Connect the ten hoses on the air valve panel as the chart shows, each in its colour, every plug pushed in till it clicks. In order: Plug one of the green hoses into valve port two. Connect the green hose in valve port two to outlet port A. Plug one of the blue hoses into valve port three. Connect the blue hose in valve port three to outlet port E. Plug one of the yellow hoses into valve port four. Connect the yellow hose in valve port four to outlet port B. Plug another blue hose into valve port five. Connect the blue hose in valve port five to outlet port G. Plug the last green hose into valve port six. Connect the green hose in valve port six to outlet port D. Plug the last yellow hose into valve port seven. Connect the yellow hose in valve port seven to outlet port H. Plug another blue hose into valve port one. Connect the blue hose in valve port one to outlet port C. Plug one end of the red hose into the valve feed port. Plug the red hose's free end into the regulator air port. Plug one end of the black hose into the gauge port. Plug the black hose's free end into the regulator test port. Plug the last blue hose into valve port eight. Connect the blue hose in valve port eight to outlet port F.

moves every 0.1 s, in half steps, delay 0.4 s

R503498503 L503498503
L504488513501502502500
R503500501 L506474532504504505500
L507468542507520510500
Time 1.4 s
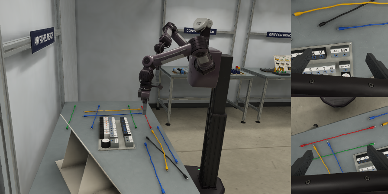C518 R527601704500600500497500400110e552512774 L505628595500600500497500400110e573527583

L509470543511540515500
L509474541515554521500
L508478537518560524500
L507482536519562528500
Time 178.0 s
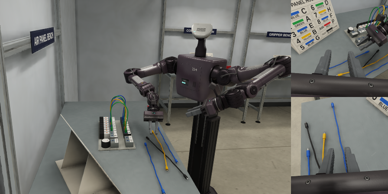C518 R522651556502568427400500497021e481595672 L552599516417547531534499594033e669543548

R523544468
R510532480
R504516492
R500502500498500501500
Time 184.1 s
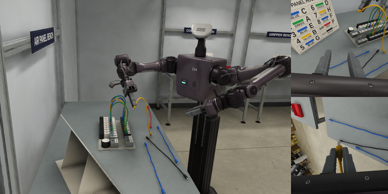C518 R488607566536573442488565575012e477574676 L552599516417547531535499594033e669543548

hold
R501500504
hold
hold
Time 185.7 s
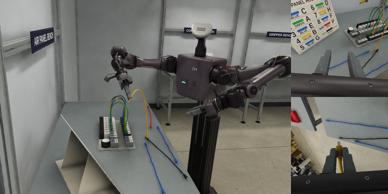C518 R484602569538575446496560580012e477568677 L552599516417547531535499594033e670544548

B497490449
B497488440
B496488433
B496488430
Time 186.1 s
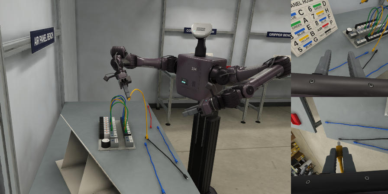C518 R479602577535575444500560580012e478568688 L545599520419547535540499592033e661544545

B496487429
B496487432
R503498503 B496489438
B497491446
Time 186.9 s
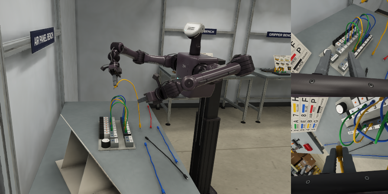C518 R455602641511575435531560574012e498568743 L494599564439547564572500569033e611544541

hold
hold
hold
hold
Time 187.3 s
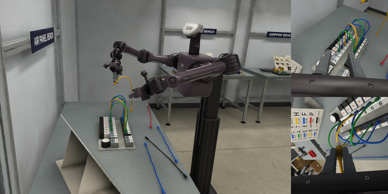C518 R454602655505575434537560571012e502568750 L486599575444547568577500563033e603544542

hold
hold
hold
hold
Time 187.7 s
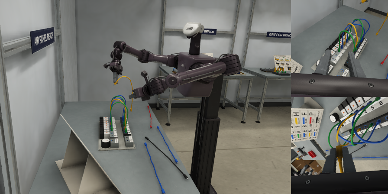C518 R454602654506575434536560571012e502568750 L487599573444547568577499564033e604544542

hold
hold
hold
hold
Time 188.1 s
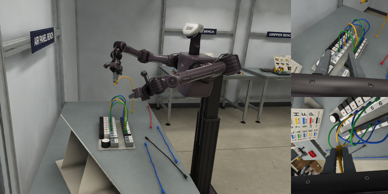C518 R454602654506575434536560571012e502568750 L487599574444547568577499564033e604544542

hold
hold
hold
hold
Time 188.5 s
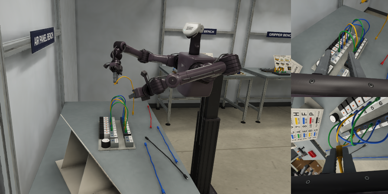C518 R454602654506575434536560571012e502568750 L487599574444547568577499564033e604544542

hold
hold
hold
R500514515e502500508
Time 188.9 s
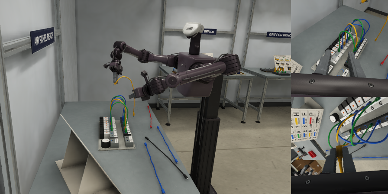C518 R454602654506575434536560571012e502568750 L487599574444547568577499564033e604544542

R496530528e509498516
R494540542499498498500e512492524
R493550552501496496500e509496522
R495562556501498496500
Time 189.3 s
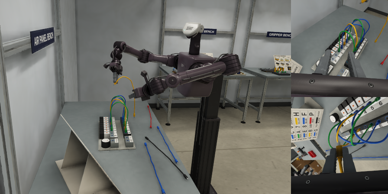C518 R454602654505575434536560571012e503568751 L487599574444547568577499564033e604544542

R496570554500498494500
R500574552500498494500
R504574551502498493500
R504576547502498493500
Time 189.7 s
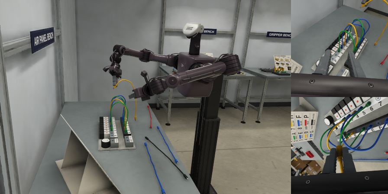C518 R452614665508575435537559572012e506569757 L487599574444547568577499564033e604544542

R502578541503498495500
R495568523501498496500
R487556504502502493500
R486536481504516486500
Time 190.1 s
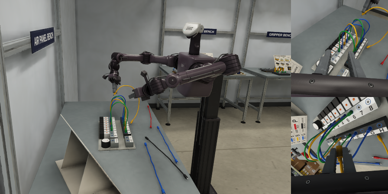C518 R452629675513575435538556573012e507574760 L487599574444547568577499564033e604544542

R487516466506530479500
R489512464507538475500
R492516467506542473500
R493524471506542471500
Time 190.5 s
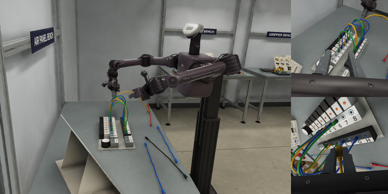C518 R450644678517575436543553573012e505579755 L487599574444547568577500564033e604544542

R492528473504542472500
R493534477504542472500
R497538484504540472500
R498540488504540474500
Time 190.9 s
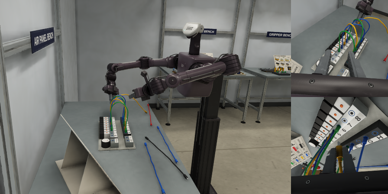C518 R447647670513575436571538559012e503584750 L487599574444547568577499564033e604544542

R500540492505538475500
R501536496502530479500
R500530500501524483500
R501522502501518489500
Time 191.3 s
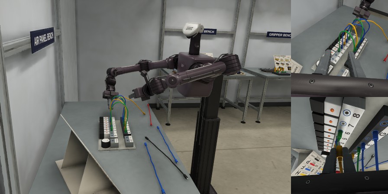C518 R445656665509575434593518533012e504591747 L486599574444547568577499564033e604544542

R503512501500512494500
R503504503501506496500
hold
hold
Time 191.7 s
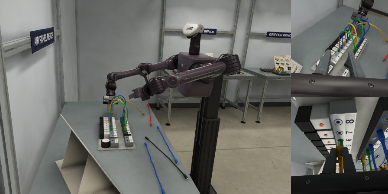C518 R444664664506575434599502512012e505595745 L487599574444547568577499564033e604544542

hold
hold
hold
hold
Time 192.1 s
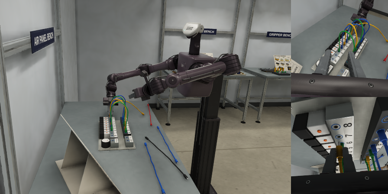C518 R445665664506575434600500508012e505596745 L487599574444547568577499564033e604544542

hold
R503500501
R503502501498498501500
R504506501
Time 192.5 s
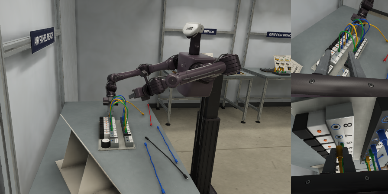C518 R445665664506575434600500508012e505596745 L487599574444547568577499564033e604544542

R504508501499498498500
R504508501499498498500
R503506501
R503508501
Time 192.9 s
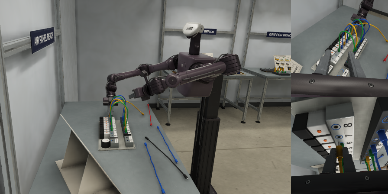C518 R445666664506575434600500509012e505596745 L487599574444547568577499564033e604544542

R503508503
R503508503
R503508503
R503510501
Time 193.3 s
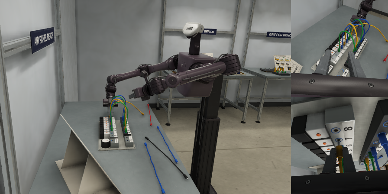C518 R445668663507575434599499510012e504597743 L487599574444547568577499564033e604544542

R503512501500500500500
R503512501
R503516501
R503518501
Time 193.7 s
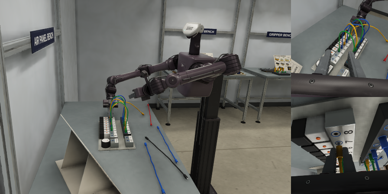C518 R445669663507574433600499510012e505597743 L487599574444547568577500564033e604544542

R503520501
R503520501
R503522501
R503526501
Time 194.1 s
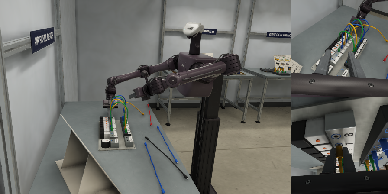C518 R445671664507574433599499510012e504598742 L487599574444547568577500564033e603544542

R503524501
R503518501
R503514501
R503508501
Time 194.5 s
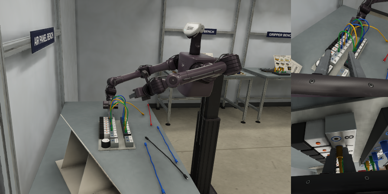C518 R445671664507573432599500510012e504598741 L487599574444547568577500564033e603544542

hold
hold
R503502501
R503498501503500501514
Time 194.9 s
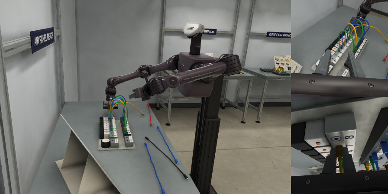C518 R445671664508573432599499510012e504598742 L487599574444547568577499564033e603544542

R503496501502500499512
R503496501500500500500
hold
hold
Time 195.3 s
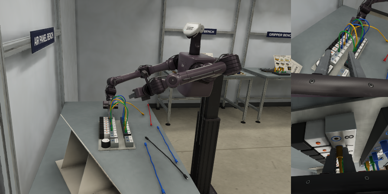C518 R445671664507574433599499510012e504598742 L487599574444547568577499564033e604544542

hold
R503498503
R502488512
R500474521
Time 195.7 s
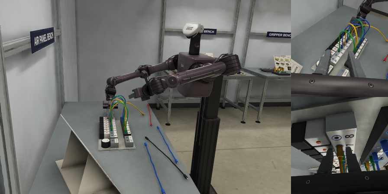C518 R445671663508574433599499510024e504598742 L487599574444547568577499564033e604544542

R500458534
R502448546
R509454556e509474541
R520466563
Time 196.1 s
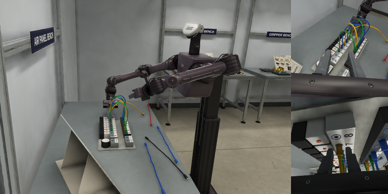C518 R445668665507574433599499510024e505597744 L486599574444547568577499564033e604544542

R535482577501504497500
R549496589505510496500
R558502593515514493500
R566504590522518491509
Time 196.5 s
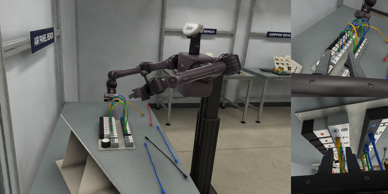C518 R446659677507574433599500510024e508592755 L487599574444547568577499564033e604543542

R573506584527522487500
R579506578533526483500
R585502570540530479500e534472535
R593498563545530475500e517464522
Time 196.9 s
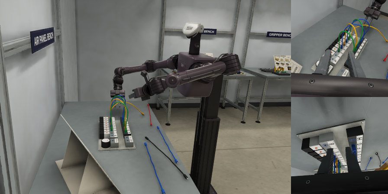C518 R458659697504581441600494499024e520591773 L487599574444547568577500564033e604544542

R600496550548530472500e498460507
R604498537548530472500e481462493
R596504524545524475500e467458481
R583512516538516480500e458452473
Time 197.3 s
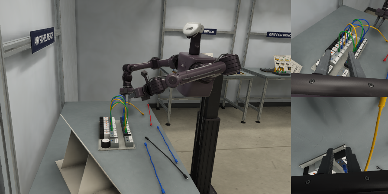C518 R477659713506594466595484474024e529584782 L487599574444547568577499564033e603544542

R555520510521508487500e468468479
R531522505e487486492
R516516503e492496496
R507504502500500500500
